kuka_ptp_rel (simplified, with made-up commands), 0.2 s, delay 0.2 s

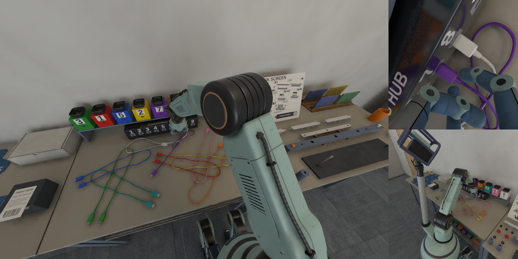R joints -18 32 89 -22 30 -147, 591 158 50, 35 -3 -94, -94 -3 -35, 27, tips 0 28 102, 16 9 146, -15 9 146. Torso joints 146. Base. Camera 60 192 644, 64 -16 -75, -24 -97 0

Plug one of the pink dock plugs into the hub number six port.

PTP_REL {A1 2.31, A2 -3.10, A3 3.55, A4 -3.30, A5 0.18, A6 9.06}
GRIP(26.0)
